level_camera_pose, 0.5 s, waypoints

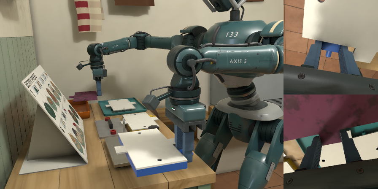R -222 286 1296, 2 100 -2, -19 2 98, 35. L 84 271 559, -1 100 0, -27 -1 96, 29. Base. Camera 381, -1 23 97, 100 4 0
R445571574502600498481502598035 L521568390499600500473499596029 B500500500

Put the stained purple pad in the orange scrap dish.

R419578574501600498482502598032 L521568390499600501473499596000
